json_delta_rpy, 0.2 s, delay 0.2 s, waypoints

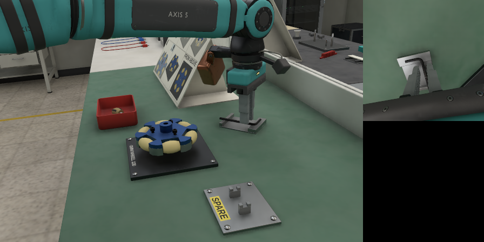R 928 31 881, 0 0 -100, -90 -43 0, 16. Camera 441 -515 1194, 45 80 -40, 85 -52 -6

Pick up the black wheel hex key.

{"arm": {"position": {"x": -0.1, "y": -0.2, "z": -14.9}, "rotation": {"roll": 0.1, "pitch": -0.1, "yaw": 0.4}}}
